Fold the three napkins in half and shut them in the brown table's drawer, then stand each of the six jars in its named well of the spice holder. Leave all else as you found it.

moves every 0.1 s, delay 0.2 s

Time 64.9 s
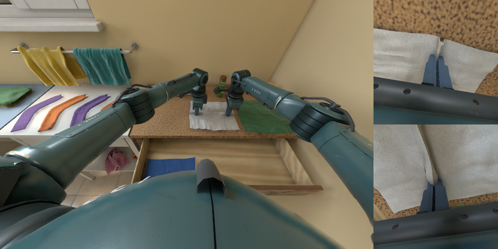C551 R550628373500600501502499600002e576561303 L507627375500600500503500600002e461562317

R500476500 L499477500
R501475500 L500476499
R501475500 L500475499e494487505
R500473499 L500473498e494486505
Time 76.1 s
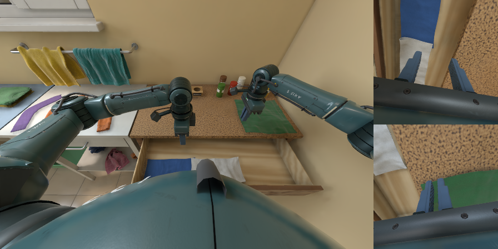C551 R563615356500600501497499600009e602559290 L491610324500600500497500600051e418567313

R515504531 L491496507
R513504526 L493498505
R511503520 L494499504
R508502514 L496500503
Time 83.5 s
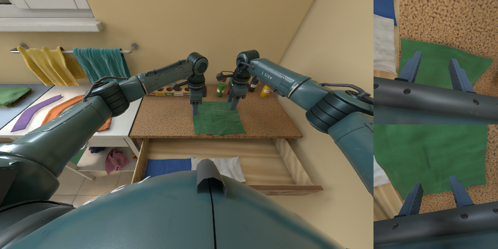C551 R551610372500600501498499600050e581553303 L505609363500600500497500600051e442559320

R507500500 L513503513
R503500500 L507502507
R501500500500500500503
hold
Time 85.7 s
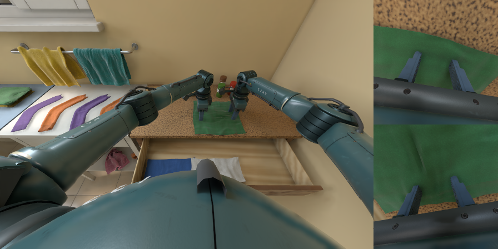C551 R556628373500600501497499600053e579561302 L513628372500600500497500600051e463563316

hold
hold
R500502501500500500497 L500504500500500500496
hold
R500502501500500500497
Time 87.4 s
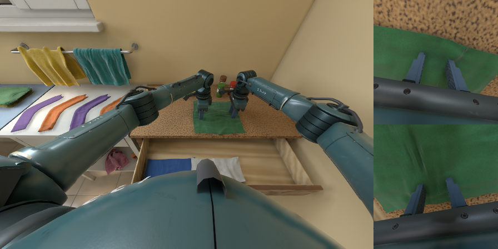C551 R556628373500600501498499600035e579561302 L513628372500600500498500600035e464563316

hold
R500502501500500500497
hold
R501502501500500500497 L499504500500500500494
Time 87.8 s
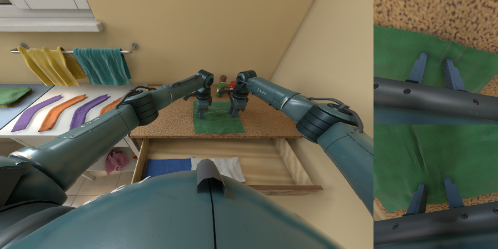C551 R556628373500600501498499600029e579561302 L513628372500600500498500600032e464563316

hold
L499504501
hold
R500502500500500500495 L499504501500500500495
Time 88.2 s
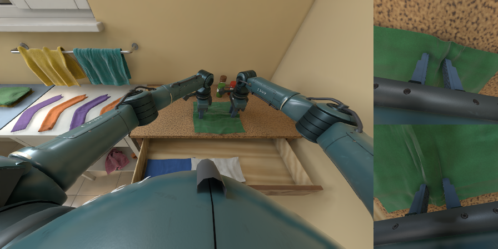C551 R556628373500600501498499600026e579561302 L513628372500600500498500600026e463563316

hold
R501502500500500500497 L499504501500500500497
hold
R500502501500500500497 L499504500500500500496
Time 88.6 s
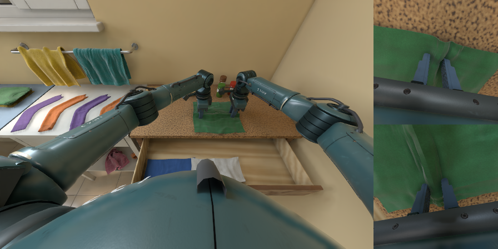C551 R556628373500600501498499600019e579561302 L513628372500600500498500600020e464563316

hold
hold
L499504501500499500497
R501502500500500500495 L499504501500499500494
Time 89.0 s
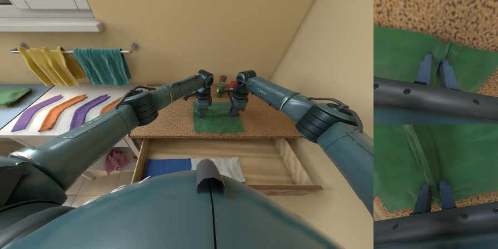C551 R556628373500600501498499600016e579561302 L513628372500600500498500600016e463563316

hold
R501502501500500500497
hold
R500502501500500500497 L499504501500500500497
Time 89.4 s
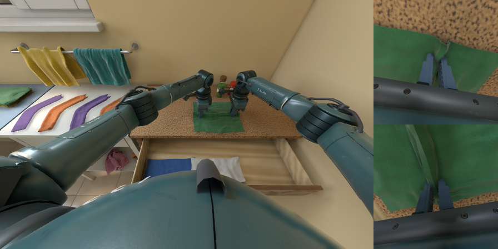C551 R556628373500600501498499600008e579561302 L513628372500600500498500600011e463563316

hold
R501502500500500500506
L499504501500500500497
hold
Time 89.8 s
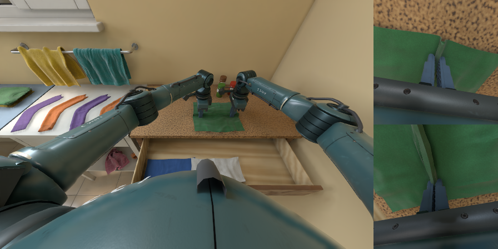C551 R556628373500600501498499600002e579561302 L513628372500600500498500600006e463563316

R500502500500500500495
hold
hold
hold
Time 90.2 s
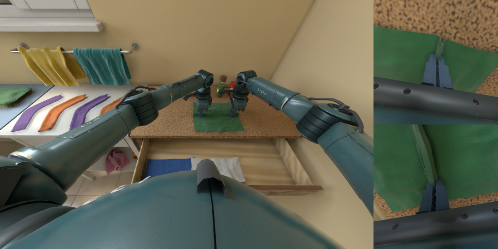C551 R556628373500600501497499600002e579561302 L513628372500600500498500600002e464563316

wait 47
R500498500 L499499500
R500492500 L499494500
R501485501 L500487500
R501479500 L500480500e494489505
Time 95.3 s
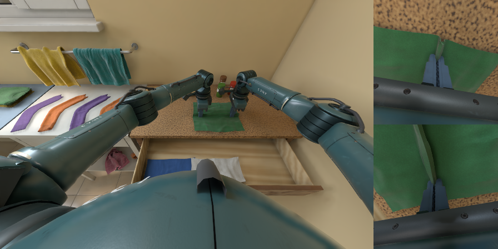C551 R556628372500600501497499600002e580561302 L512627371500600500498500600002e463563315

R500478500 L500478500
R500479500e503495500 L499479499
R501478500500498500500e503494501 L500479499500499500500
R502478500500497499500 L501478499500497499500
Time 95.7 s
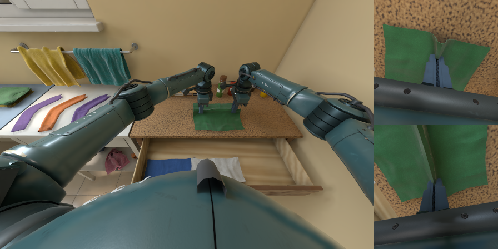C551 R556619373500600501497499600002e582558302 L512619371500600500498500600002e461559317

R503476501500496499500 L502476498500496499500
R502476501500496499500 L502476498499496499500
R503477502500497499500 L503477497499497499500
R504478502500497498500 L504478497500497499500
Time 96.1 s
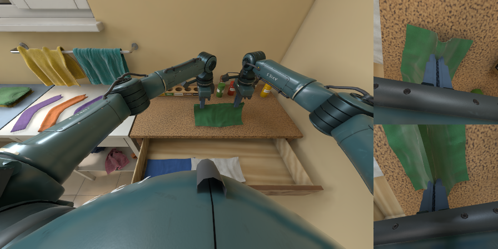C551 R557609373501600501493499600002e583554302 L513610371502600501493500600002e458556319

R504482502500496498500 L504482496500497499500
R505485501500496499500 L505485495500496499500
R507489501500494499500 L507488494500494499500
R509491502500492498500 L510491492500492498500
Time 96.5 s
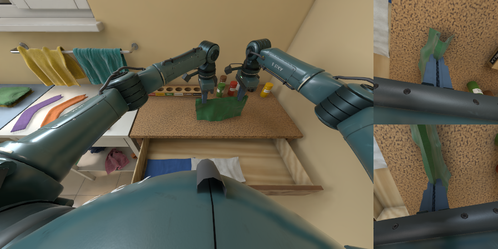C551 R558601374503600502488499599002e583549303 L515601369503600500489500599002e457552319

R511493502501491497500 L513493489500491498500
R512494501501491497500 L515494487501491498500
R513495501501492498500 L516496487501492498500
R513497501500493499500 L515497488500493498500
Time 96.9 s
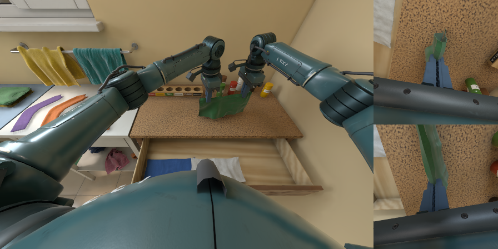C551 R562597375506600503477499597002e584547303 L520597366506600501477500597002e458552319

R510499501500495499500 L512498490500495498500e503499500
R507499501500497499500 L508499493500497499500e501498500
R504499501501498499500 L504500496500498500500
hold
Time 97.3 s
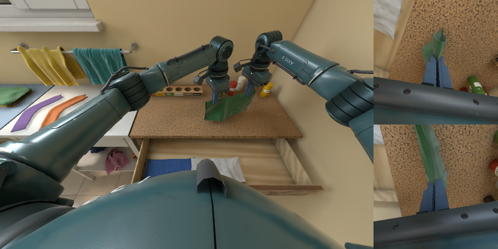C551 R567596375507600503468499595002e586546302 L526596361508600503468500595002e459552319

hold
hold
hold
hold
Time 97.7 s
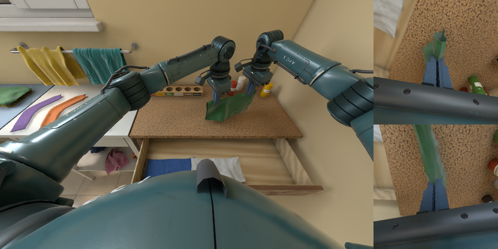C551 R567595375508600504467498594002e586545302 L526596360508600503467500594002e459552319

B498500494
B495500480
B491501462
B487501446
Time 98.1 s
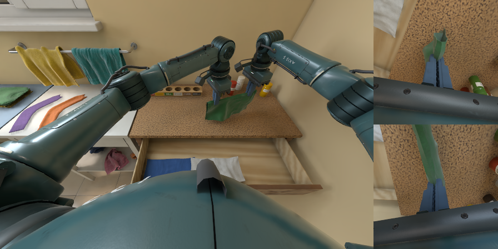C551 R567596375508600504467499594002e586545302 L526596360508600503467500594002e459552319

B485501437
B485500435
B486500439
B487501448
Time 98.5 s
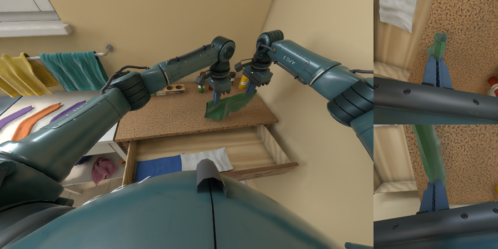C551 R567595375507600504467498594002e585545305 L526596360508600503467500594002e457552319

B491501463
B496500482
hold
hold
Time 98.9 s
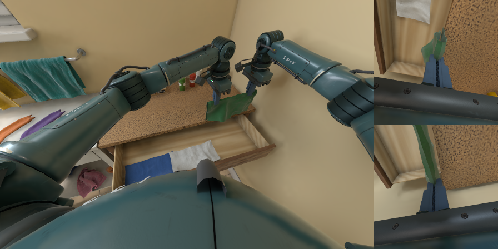C551 R567595375507600505467498594002e586546303 L527595361508600503467500594002e459552319

R500500500
hold
hold
R500500500 L500500500
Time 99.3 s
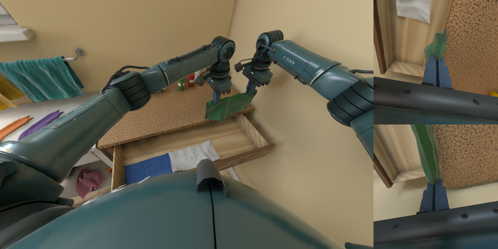C551 R567595375508600504467498594002e586545302 L526596361508600503467500594002e459552319

hold
hold
hold
hold
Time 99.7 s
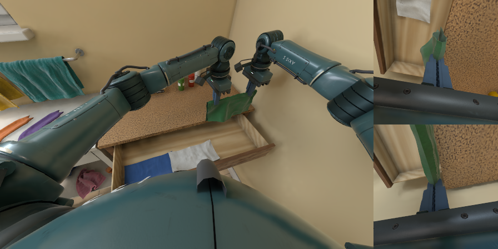C551 R567595375508600504467498594002e586545302 L526596361508600503467500594002e459552319

hold
hold
hold
hold
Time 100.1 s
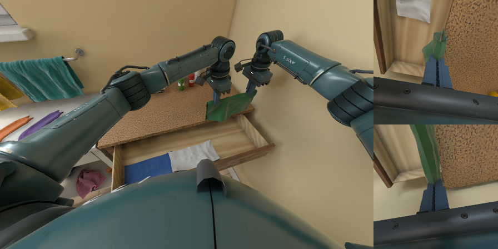C551 R567595375508600504467498594002e586545302 L526596360508600503467500594002e459552319

hold
hold
hold
hold
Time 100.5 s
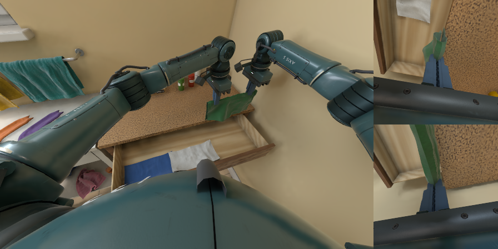C551 R567595375508600504467498594002e586545302 L526596360508600503467500594002e459552319

hold
hold
R502504498 L501504498
R504509495 L503509496
R506515494 L505514494
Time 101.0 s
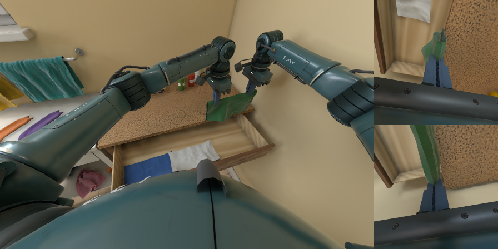C551 R567595375508600504467498594002e586545302 L526596360508600503467500594002e459552319

R506519494 L505518494
R505522495 L503520496
R503522498 L501521498
R501523499500501499500 L500522499
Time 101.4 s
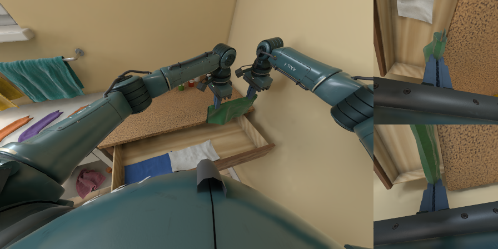C551 R569601373508600504467498594002e590549300 L528601358508600503467500594002e460555318

R501523500 L500524500
R501523501 L499524501
R500523501500500500500 L499523501
R500523501 L499523501
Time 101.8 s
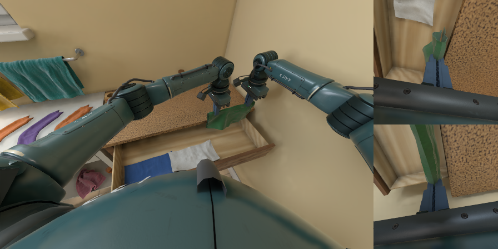C551 R570611372508600504467499595002e590553299 L529610358508600503467500594002e460560317

R500522502 L499523502
R500520502 L499521502
R499518503 L498518503
R499514503 L499513503
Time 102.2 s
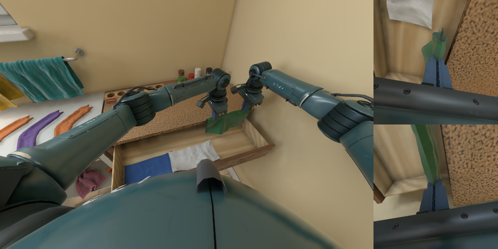C551 R570620373508600504467499594002e588557299 L529620358508600503467500594002e461564316

R500510502 L499509502
L499504501
hold
hold
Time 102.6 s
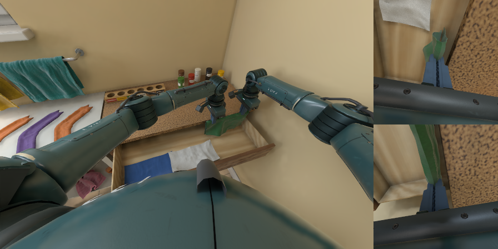C551 R569627373508600504467499594002e585560300 L528626359508600503467500594002e463567314

hold
hold
hold
hold
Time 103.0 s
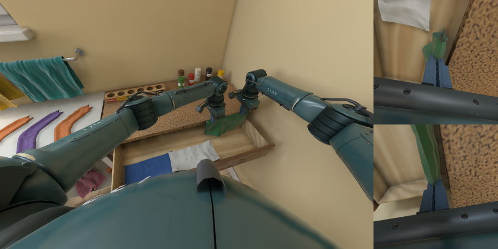C551 R569627373508600504467499594002e585560300 L528627359508600503467500594002e463567314

hold
R501504500 L500504499
R501508499 L500508498
R501512497 L501512496
R502514495 L501514495
R503515492 L502514492
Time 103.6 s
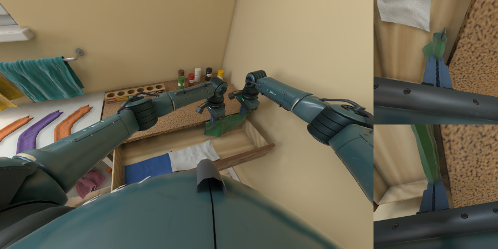C551 R569628373508600504467499594002e585561300 L528628359508600503467500594002e463567314

R504513491 L503512490
R505511489 L504511488
R505510487 L504511487e496504498
R506510486 L504510486
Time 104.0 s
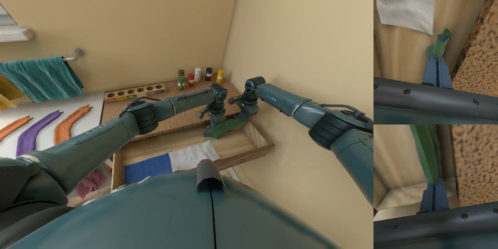C551 R570634370508600504467499594002e587563298 L529634356508600503467500594002e463570313

R505510486 L504509486
R505510487 L504510486
R505510488 L503511487
R505511488 L503511487
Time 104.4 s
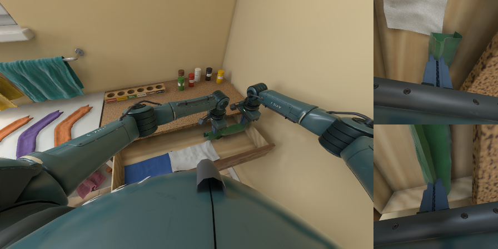C551 R572638365508600504467499594002e593566294 L531638350508600503467499594002e462573312

R505512488 L503511488
R505512488 L503511488
R505511488 L504511488
R506511488 L504511487
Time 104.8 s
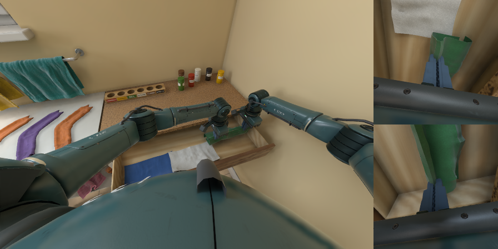C551 R574643359507600504467499594002e597568290 L533642345508600503467499594002e462576311

R506511488 L504511487
R505510487 L503510487
R506510487 L503510486
R506509487 L504510485
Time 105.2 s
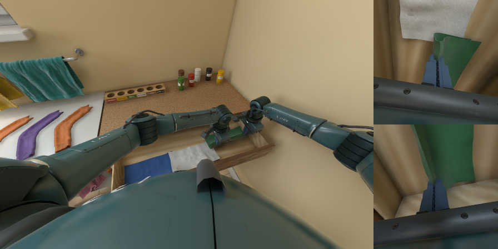C551 R576647354507600504467499594002e601569287 L535647340508600503467499594002e463579309

R506509487 L504509486
R506508486 L504507486
R506506485500501499500 L504506485499500500500
R506504487 L504504485
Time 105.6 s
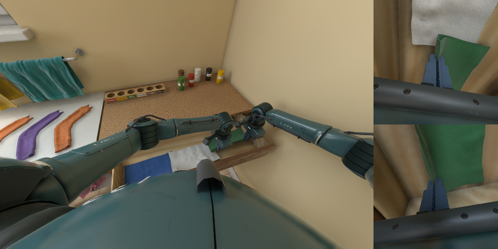C551 R578651349507600504467499594002e604571283 L537651335508600504467499594002e463582307

R506503488500500499500 L503502487
R505501491 L502501490
R504500493 L501501493
L500501496
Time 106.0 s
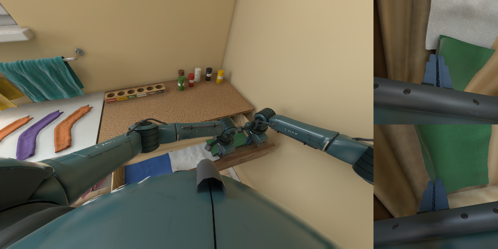C551 R580653343507600504467499594002e608571279 L539653329509600503467500594002e464583305

hold
hold
R502500501500500500520 L499500500500500500520
hold
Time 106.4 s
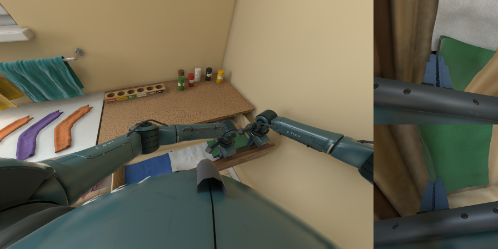C551 R580653341508600504467499594002e610571278 L540653327509600503467500594002e464584305

hold
L501499500
hold
hold
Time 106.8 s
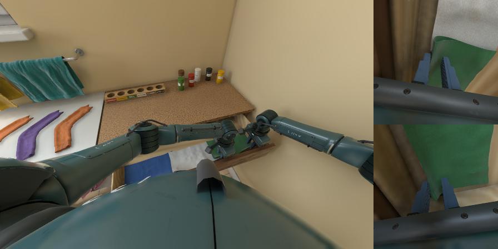C551 R581653341508600504467499594022e610571278 L539653327509600503467500594022e464584305

hold
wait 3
R500494500 L500494500
R500486500 L500486500
R500478501 L499478501
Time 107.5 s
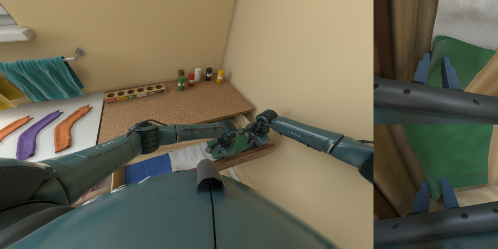C551 R581653341508600504467499594022e610571278 L539653327509600503467500594022e464584305

R499473502 L499474501500500501503e497486510
R497471506 L497472503e495486510
R496471509 L495472506e493488509
R494472512 L493473508
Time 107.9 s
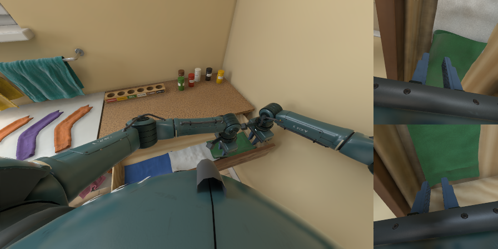C551 R580643342508600504467499594022e612567277 L539643327508600503467500594025e462581308

R493473514 L492473509500500500505
R493475514 L490475508
R493476513 L490475508500500500503
R492478512 L488476507499500501500
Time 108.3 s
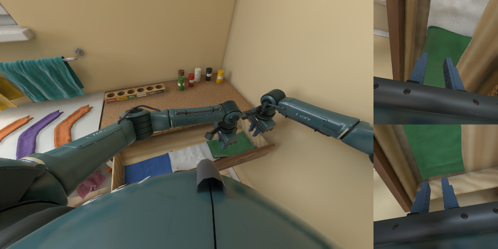C551 R578632347508600504467499594022e611563281 L536632331508600503467500594030e459576311

R490479511 L486476507499500501504
R489479511 L483477507
R488480510 L482477507500500501503
R487481510 L480478507
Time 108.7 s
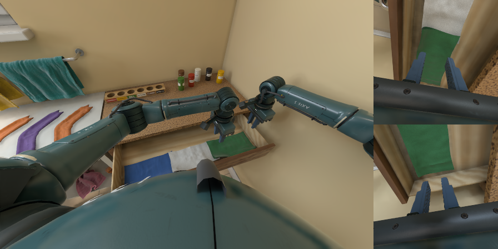C551 R574622352508600504467499594022e607559285 L530621334507600502467500594037e454572314

R486483509 L478478507500500501503
R486485509 L479481506500500501500
R487488507 L481485505
R491491506 L485488504499500501500
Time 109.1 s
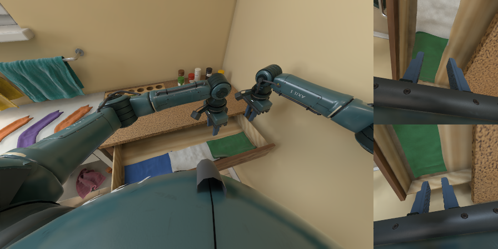C551 R568614357508600504467499594022e602556291 L521611337506600502467500594043e445567317

R493494504 L489492503e492492503
L495496501
hold
L500500500
